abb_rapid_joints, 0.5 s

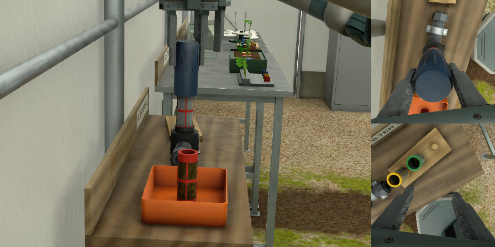R joints 125 66 -106 115 -71 99 -74, 487 -392 1061, 0 0 -100, -84 -54 0, 70. L joints 111 -5 -94 64 111 -94 161, 621 -136 1070, 0 0 -100, -100 -3 0, 58. Torso joints 635. Camera 1002 1252 1297, -26 -93 -26, -97 26 3
T_ROB_R: MoveAbsJ [125.1,66.0,-105.9,115.2,-70.6,98.8,-73.9], vmax, fine, tool0;
T_ROB_R: g_MoveTo 70.3;
T_ROB_L: MoveAbsJ [110.7,-5.1,-94.1,63.9,111.0,-93.6,160.8], vmax, fine, tool0;
T_ROB_L: g_MoveTo 58.3;
Set_torso [635.0];

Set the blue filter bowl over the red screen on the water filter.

T_ROB_R: MoveAbsJ [125.1,66.1,-106.0,115.3,-70.6,98.8,-73.8], vmax, fine, tool0;
T_ROB_L: MoveAbsJ [104.9,-3.9,-97.5,69.5,106.8,-87.3,163.3], vmax, fine, tool0;
T_ROB_L: g_MoveTo 48.2;
